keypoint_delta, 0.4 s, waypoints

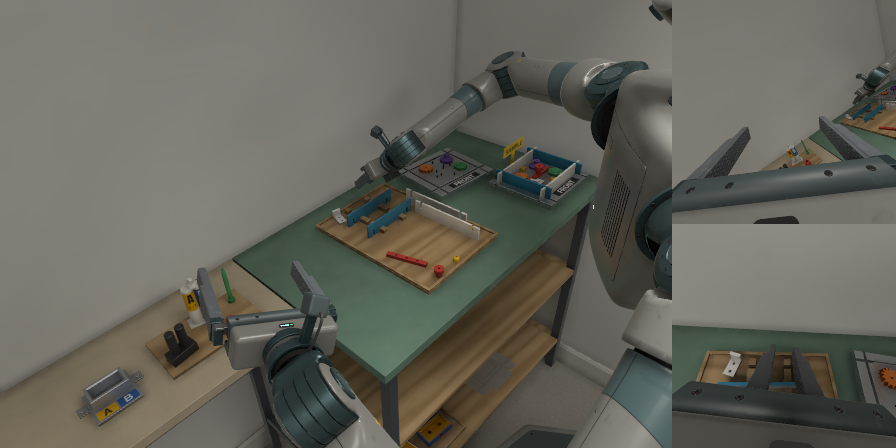R 10 806 1313, -43 69 58, 80 0 59, 30. L -168 488 561, -40 7 91, 88 30 36, 128. Base. Camera 901, -5 59 81, 100 9 0

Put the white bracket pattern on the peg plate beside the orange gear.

R409513432520503519529503505 L500500500501500500501499500 B500500501
